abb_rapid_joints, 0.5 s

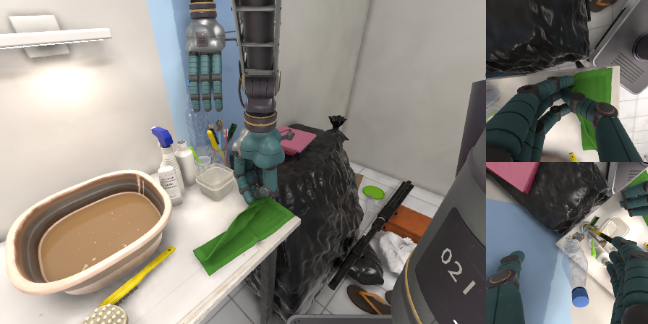R joints 35 33 -7 88 -16 46 -121, 567 -687 281, 0 0 -100, 0 100 0, 202, tips 0 -119 232, 37 116 235, 0 116 235, -37 116 235. L joints -40 84 16 87 -57 36 40, 407 -405 42, 2 -2 -100, -54 84 -3, 0, tips 0 1 227, 37 3 230, 0 -19 238, -37 3 230. Torso joints 192. Camera 425 146 519, 4 -84 -54, -100 -2 -4
T_ROB_R: MoveAbsJ [35.3,33.2,-7.0,88.2,-15.8,46.4,-121.0], vmax, fine, tool0;
T_ROB_R: g_MoveTo 201.7;
T_ROB_R: Set_thumb [0.0,-119.0,232.1];
T_ROB_R: Set_index [36.8,116.3,234.7];
T_ROB_R: Set_middle [0.0,116.3,234.7];
T_ROB_R: Set_ring [-36.8,116.3,234.7];
T_ROB_L: MoveAbsJ [-40.2,84.5,15.5,86.7,-56.8,36.3,40.5], vmax, fine, tool0;
T_ROB_L: g_MoveTo 0.0;
T_ROB_L: Set_thumb [0.0,1.2,227.0];
T_ROB_L: Set_index [36.8,2.5,229.9];
T_ROB_L: Set_middle [0.0,-19.2,238.1];
T_ROB_L: Set_ring [-36.8,2.9,229.8];
Set_torso [191.8];

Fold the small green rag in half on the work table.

T_ROB_R: MoveAbsJ [35.3,33.2,-7.0,88.2,-15.7,46.5,-121.1], vmax, fine, tool0;
T_ROB_L: MoveAbsJ [-40.3,84.4,15.3,86.9,-57.0,35.9,40.8], vmax, fine, tool0;
T_ROB_L: g_MoveTo 10.3;
T_ROB_L: Set_thumb [0.0,20.4,231.2];
T_ROB_L: Set_index [36.9,-18.0,234.1];
T_ROB_L: Set_middle [0.0,-18.1,235.1];
T_ROB_L: Set_ring [-36.9,-18.1,234.2];
